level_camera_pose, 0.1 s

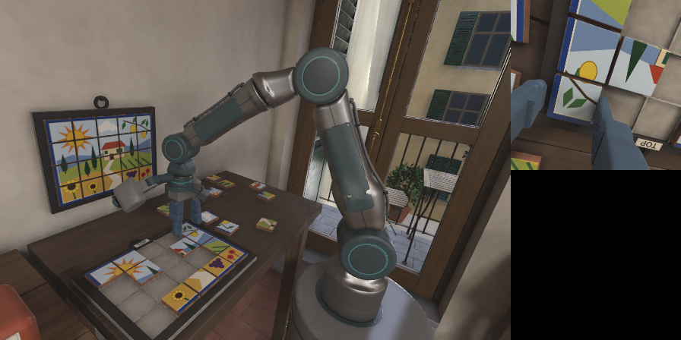R -178 442 638, -2 100 -4, -55 -4 -84, 61. Base. Camera 1332, 4 35 94, 99 -10 0
R455611409498600496445496416061 B500500500

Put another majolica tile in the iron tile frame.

R455605410497600497446495416061
